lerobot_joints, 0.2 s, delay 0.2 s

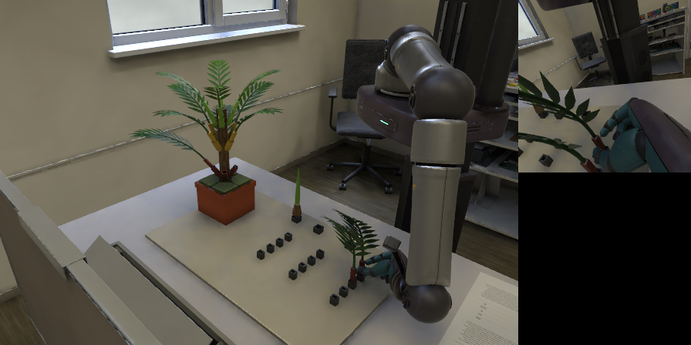R joints -66 93 1 65 -11 87 -119, 242 231 60, 39 -72 -57, -86 -51 6, 9, tips 15 30 124, 15 63 126, 6 44 74, -10 41 66, -22 39 59. Torso joints 825. Base. Camera 666 879 673, -22 -86 -45, -97 25 -1
{"j1.pos": -65.6, "j2.pos": 92.7, "j3.pos": 1.2, "j4.pos": 64.8, "j5.pos": -10.8, "j6.pos": 87.4, "j7.pos": -118.6, "grip.pos": 9, "thumb_x.pos": 14.8, "thumb_y.pos": 29.9, "thumb_z.pos": 124.2, "index_x.pos": 15.1, "index_y.pos": 63.4, "index_z.pos": 125.7, "middle_x.pos": 6.1, "middle_y.pos": 43.6, "middle_z.pos": 74.4, "ring_x.pos": -10.1, "ring_y.pos": 40.5, "ring_z.pos": 66.3, "little_x.pos": -21.6, "little_y.pos": 39.2, "little_z.pos": 59.5, "t1.pos": 824.8, "forward.pos": 0.0, "left.pos": 0.0, "turn_left.pos": 0.0}

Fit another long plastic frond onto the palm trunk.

{"j1.pos": -65.1, "j2.pos": 93.2, "j3.pos": 0.9, "j4.pos": 65.0, "j5.pos": -11.1, "j6.pos": 86.7, "j7.pos": -118.9, "grip.pos": 5, "thumb_x.pos": 14.8, "thumb_y.pos": 33.9, "thumb_z.pos": 124.2, "index_x.pos": 16.1, "index_y.pos": 57.4, "index_z.pos": 125.7, "middle_x.pos": 5.7, "middle_y.pos": 43.6, "middle_z.pos": 74.5, "ring_x.pos": -10.2, "ring_y.pos": 40.7, "ring_z.pos": 66.3, "little_x.pos": -21.4, "little_y.pos": 39.2, "little_z.pos": 59.5, "t1.pos": 824.9, "forward.pos": -0.1, "left.pos": 0.1, "turn_left.pos": 0.0}
